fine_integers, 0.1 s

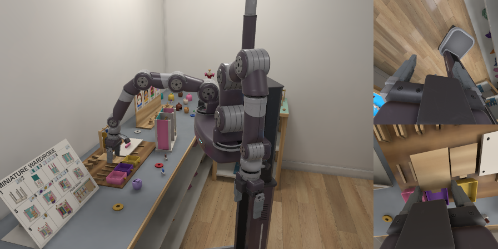R 562 -290 91, 11 -5 -99, -41 -91 0, 73. L 45 375 206, 0 -1 -100, 33 -94 1, 94. Base. Camera 388 1180 867, -15 -91 -38, -99 16 -1
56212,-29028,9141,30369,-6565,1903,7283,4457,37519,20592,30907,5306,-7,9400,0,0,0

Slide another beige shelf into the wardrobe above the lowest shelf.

56306,-29004,9850,30370,-6569,1890,6283,4486,37505,20601,30901,5306,3,9400,-2,-7,-1
